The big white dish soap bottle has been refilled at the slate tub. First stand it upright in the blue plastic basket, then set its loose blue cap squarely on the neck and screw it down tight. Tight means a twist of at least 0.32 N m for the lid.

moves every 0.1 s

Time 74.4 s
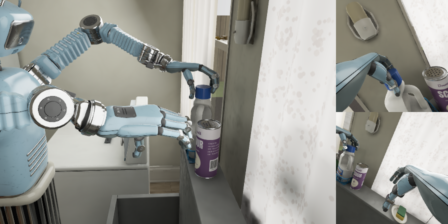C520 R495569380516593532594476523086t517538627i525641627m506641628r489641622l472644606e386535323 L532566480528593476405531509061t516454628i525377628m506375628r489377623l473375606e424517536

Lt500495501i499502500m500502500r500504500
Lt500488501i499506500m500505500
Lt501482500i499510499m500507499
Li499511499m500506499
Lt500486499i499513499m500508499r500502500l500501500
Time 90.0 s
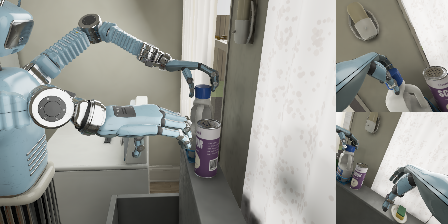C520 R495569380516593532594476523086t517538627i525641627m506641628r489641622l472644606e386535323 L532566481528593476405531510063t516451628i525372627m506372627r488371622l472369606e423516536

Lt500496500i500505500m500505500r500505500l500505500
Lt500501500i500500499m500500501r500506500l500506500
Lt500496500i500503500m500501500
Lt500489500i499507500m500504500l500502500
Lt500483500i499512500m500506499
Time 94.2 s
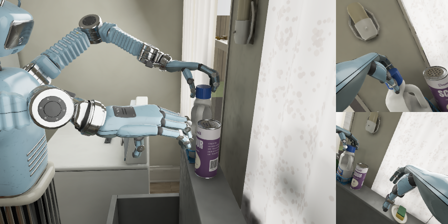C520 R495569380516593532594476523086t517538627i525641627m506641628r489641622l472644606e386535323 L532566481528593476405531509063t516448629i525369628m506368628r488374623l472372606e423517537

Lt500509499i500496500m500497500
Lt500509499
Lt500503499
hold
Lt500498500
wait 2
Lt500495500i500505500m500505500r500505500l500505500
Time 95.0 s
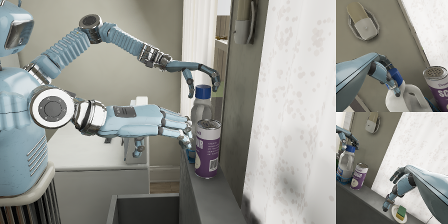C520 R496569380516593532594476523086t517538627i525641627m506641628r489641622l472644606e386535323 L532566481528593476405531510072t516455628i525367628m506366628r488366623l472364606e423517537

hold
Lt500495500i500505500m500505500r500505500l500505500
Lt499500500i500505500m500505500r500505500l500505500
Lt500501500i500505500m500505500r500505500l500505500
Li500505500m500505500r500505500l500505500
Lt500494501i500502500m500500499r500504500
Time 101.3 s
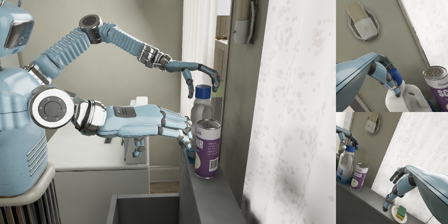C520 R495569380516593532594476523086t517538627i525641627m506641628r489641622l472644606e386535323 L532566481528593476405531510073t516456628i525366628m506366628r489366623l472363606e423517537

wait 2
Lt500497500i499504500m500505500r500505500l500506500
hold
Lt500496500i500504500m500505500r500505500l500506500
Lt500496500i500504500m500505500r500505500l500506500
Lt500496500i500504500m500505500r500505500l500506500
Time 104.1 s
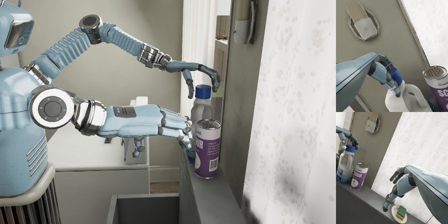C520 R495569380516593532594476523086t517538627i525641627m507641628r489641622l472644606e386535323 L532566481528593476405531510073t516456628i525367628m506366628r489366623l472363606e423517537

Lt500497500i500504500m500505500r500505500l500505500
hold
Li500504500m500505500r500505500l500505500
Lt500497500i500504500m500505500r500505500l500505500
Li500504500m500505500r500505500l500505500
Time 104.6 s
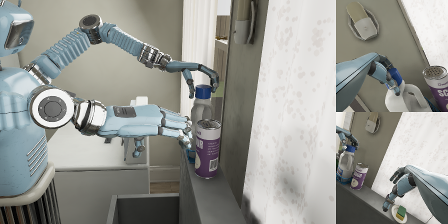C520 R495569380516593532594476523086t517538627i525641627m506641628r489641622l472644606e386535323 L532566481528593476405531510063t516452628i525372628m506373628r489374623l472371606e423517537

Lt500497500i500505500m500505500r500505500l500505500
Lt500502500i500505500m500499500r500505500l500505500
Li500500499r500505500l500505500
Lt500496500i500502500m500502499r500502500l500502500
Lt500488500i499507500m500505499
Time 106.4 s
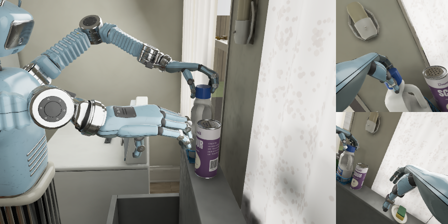C520 R496569380516593532594476523086t517538627i525641627m506641628r489641622l472644606e386535323 L532566481528593476405531510057t516448628i525375628m506374627r489381623l472378606e423517537

hold
Lt501489499i499511499m500508499r500502500
Lt500496500i500504500m500503500r500501500
Lt500501500i500499500m500499500r500499500l500499500
Lt500503500i500497500m500497500r500496500l500497500
Lt500504500i500495500m500495500r500494500l500494500
Lt500507500i500492500m500493500r500486500l501489500
Lt500507500m500495500r500489500
Lt500503500i500497500m500498500
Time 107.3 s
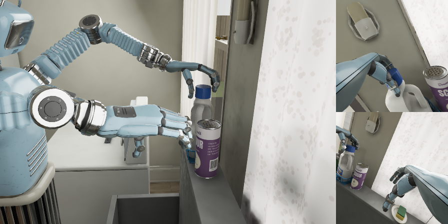C520 R495569380516593532594476523086t517538627i525641627m506641628r489641622l472644606e386535323 L532566481528593476405531510073t516456628i525367628m506366627r489367623l473367606e423517537

Ll500496500
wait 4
L500500500
L500501499
hold
hold
hold
Lt500497500i500504500m500505500r500504500l500505500
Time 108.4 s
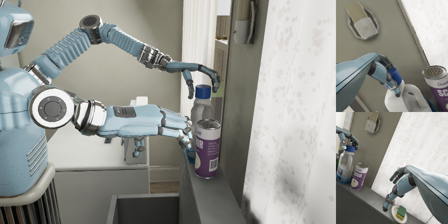C520 R495569380516593532594476523086t517538627i525641627m506641628r489641622l472644606e386535323 L532567481528593476405531510072t516455628i525367628m506367627r489367623l473363606e423517537

hold
Lt500497500i500504500m500505500r500505500l500505500
Lt500497500i500505500m500505500r500505500l500504500
Lt500497500m500505500r500505500l500504500
Lt500497500i500505500m500505500r500505500l500504500
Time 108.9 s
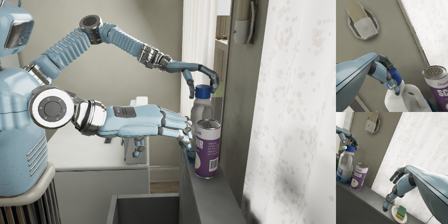C520 R495569380516593532594476523086t517538627i525641627m506641628r489641622l472644606e386535323 L532567481528593476405531510061t516451628i525374628m506374628r489375623l473372606e423517537

Lt500502500i500505500m500499500r500505500l500505500
Li500505500r500505500l500505500
Lt500496500i499502500m500502500r500503500l500503500
Lt501487500i499506499m500505499
Lt501481500i499510499m500507499
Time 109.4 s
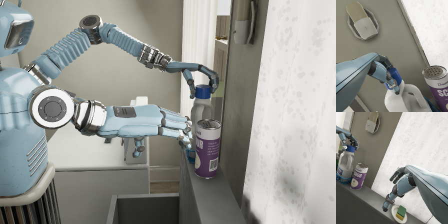C520 R495569380516593532594476523086t517538627i525641627m506641628r489641622l472644606e386535323 L532567481528593476405531510056t516448628i525376627m506374627r489380623l473377606e423517537

hold
Lt500485499i499513499m500509499r500502500l500502500
Lt500487499
hold
Lr500503499
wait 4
L500499502
hold
hold
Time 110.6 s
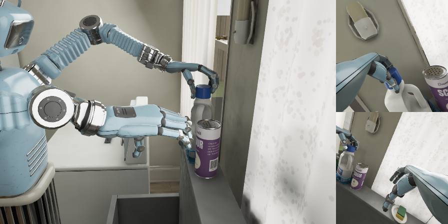C520 R495569380516593532594476523086t517538627i525641627m506641628r489641622l472644606e386535323 L532567481528593476405531510054t516446629i525376627m506374627r489381622l473379606e423517537

hold
Lt500493500i499507500m500505500r500501500
Lt500499500i500501500m500501500r500501500
Lt500502500i500498500m500498500r500498500l500498500
Lt500504500i500496500m500496500r500496500l500495500
Lt500506500i500491500m500493500r500489499l500490500
Lt500508499i500491500m500494500r500486500l500487500
L499500500t500507499i500495500r500490500
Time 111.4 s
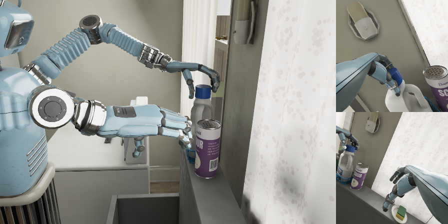C520 R495569380516593532594476523086t517538627i525641627m506641628r489641622l472644606e386535323 L532566481528593476405531509072t516455628i525366628m506367628r489368622l472366607e423517537

Lt500502499m500499500
hold
hold
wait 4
L500500499
hold
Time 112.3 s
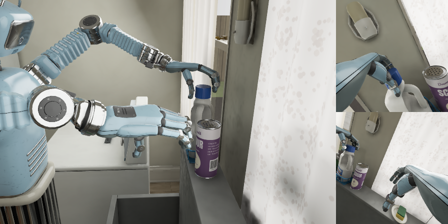C520 R495569380516593532594476523086t517538627i525641627m506641628r489641622l472644606e386535323 L532567481528593476405531510073t516455628i525366628m506366628r489366622l473364606e423517537

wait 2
Lt500495500i500505500m500505500r500505500l500504500
hold
Lt500495500m500505500r500505500l500504500
Lt499500500i500505500m500505500r500505500l500504500
Lt500501500m500505500r500505500l500504500
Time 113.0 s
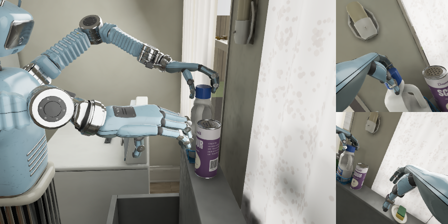C520 R495569380516593532594476523086t517538627i525641627m506641628r489641622l472644606e386535323 L532567481528593476405531510062t516451628i525372628m506372628r489372622l473369607e423517537

Li500505500m500500499r500505500l500504500
Li500505500m500499500r500505500l500504500
Li500505500r500505500l500504500
Lt500494501i499503500m500503500r500502500l500504500
Lt500488500i499506499m500505499
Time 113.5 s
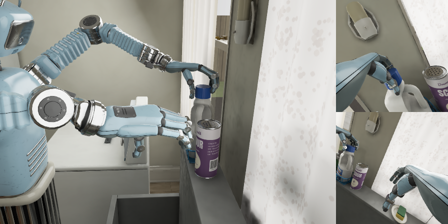C520 R495569380516593532594476523086t517538627i525641627m506641628r489641622l472644606e386535323 L532567481528593476405531510059t516450628i525376628m506374627r489380622l472376606e423517537

Lt500482500i499510499m500507499
Li499511499
Lt501485499i499513499m500509499r500502500l500502500
L500500501i499514499
hold
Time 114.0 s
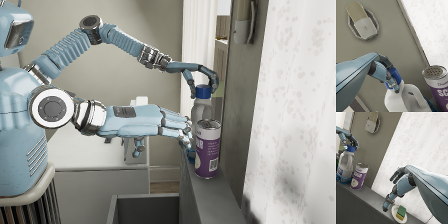C520 R495569380516593532594476523086t517538627i525641627m506641628r489641622l472644606e386535323 L532567481528593476405531510054t516446628i525376627m506374627r489381622l472378606e423517537

Lr500503500
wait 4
L500500501
hold
hold
Lt500492500i499508500m500505500r500502500
Lt500499500i500501500m500501500r500501500
Lt500502500i500498500m500498500r500498500l500498500
Lt500504500i500496500m500496500r500496500l500495500
Lt500507500i500491500m500493500r500487500l500492500
Lt500508500i499491500m500494500r500487500l500488500
Lt500506499i499495500m500497500
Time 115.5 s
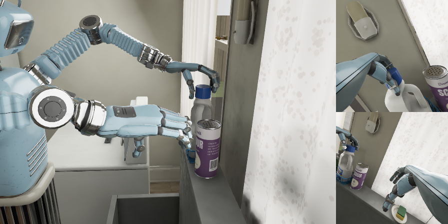C520 R495569380516593532594476523086t517538627i525641627m506641628r489641622l472644606e386535323 L532567481528593476405531509070t516454628i525367628m506367627r489369623l472370607e423517537

Lt500502499l500494500
Li500501500
Lt500499500
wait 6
Lt500495500i500504500m500505500r500505500l500504499
hold
Lt500495500i500505500m500505500r500505500l500504500
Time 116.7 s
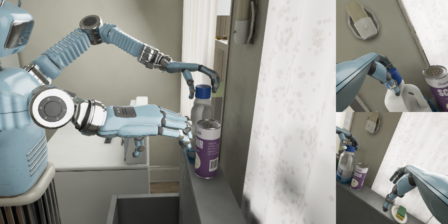C520 R495569380516593532594476523086t517538627i525641627m506641628r489641622l472644606e386535323 L532567481528593476405531510066t516452628i525369628m506370627r489370622l472367606e423517537

Lt499500500i500505500m500505500r500505500l500505500
Lt500501500i500505500m500505500r500505500l500505500
Li500505500m501500500r500505500l500505500
Li500505500m500499500r500505500l500505500
Lt500498500i500501500m500501500
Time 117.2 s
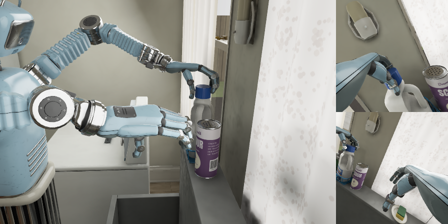C520 R496569380516593532594476523086t517538627i525641627m506641628r489641622l472644606e386535323 L532567481528593476405531510061t516452628i525376628m507373627r489378622l472375606e423517537

Lt500491501i500504500m500504500
Lt500485500i499509499m500506499
L499500500t500483500i499511499m500507499
L499500500500501500500t500485499i499513499m500508499r500502500l500501500
Lm500509499l500502500
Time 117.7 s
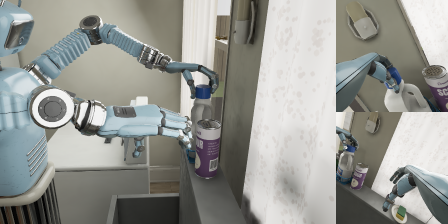C520 R495569380516593532594476523086t517538627i525641627m506641628r489641622l472644606e386535323 L532567481528593476405531510054t516446628i525376627m507374627r489380622l472377606e423518537

hold
Lt501486499r500503500
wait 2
Lt500493500i499508500m500505500r500501500
Lt500499500i500501500m500501500r500499500
Lt500502500i500498500m500498500r500498500l500498500
Lt500504500i500496500m500496500r500495500l500495500
Lt500507500i500492500m500493500r500488500l500490500
Lt500508500i500492500m500494500r500488500l500487500
Lt500505499i500495500m500497500
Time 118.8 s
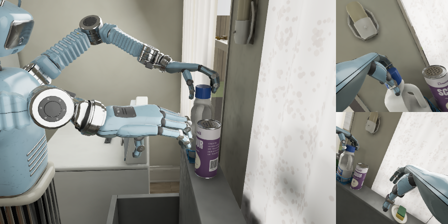C520 R495569380516593532594476523086t517538627i525641627m506641628r489641622l472644606e386535323 L532567481528593476405531510070t516454628i525368628m507367628r489369623l472368606e423517537

Li500499500
L500498500
L500496501t500499500r500499500
L500495502
hold
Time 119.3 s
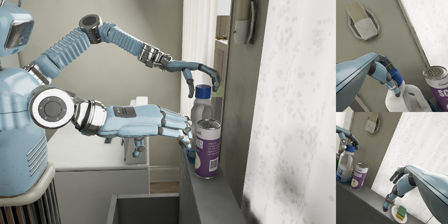C520 R495569380516593532594476523086t517538627i525641627m506641628r489641622l472644606e386535323 L532566481528593476405531510073t516456628i525366628m507366628r489366623l472363606e423516537

hold
hold
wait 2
Lt500495500i500504500m500505500r500505500l501505500
hold
Lt500495500i500504500m500505500r500505500l500505500
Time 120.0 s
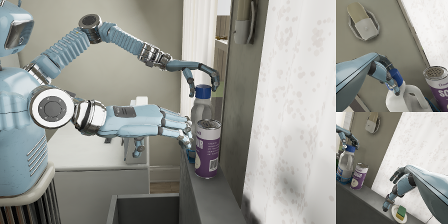C520 R495569380516593532594476523086t517538627i525641627m506641628r489641622l472644606e386535323 L532565481528593476405531510065t516451628i525370628m507371628r489370623l473368606e423516537

L500500500500499500500t500501500i500505500m500505500r500505500l500505500
Lt500501500m500505500r500505500l500505500
Li500505500m500505500r500505500l500505500
Li500505500m500499500r500505500l500505500
Li500500499r500505500l500505500
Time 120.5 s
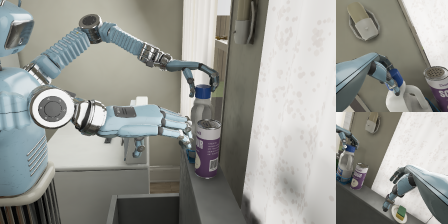C520 R495569380516593532594476523086t517538627i525641627m506641628r489641622l472644606e386535323 L532565481528593476405531510061t516453628i525375628m507374628r489378623l472376606e423516537

Lt500494501i500502500m500502500r500502500l500502500
Lt501487501i499507500m500506500r500501500
Lt501482500i499512500m500508499
hold
Li499513499m500508499r500501500l500501500
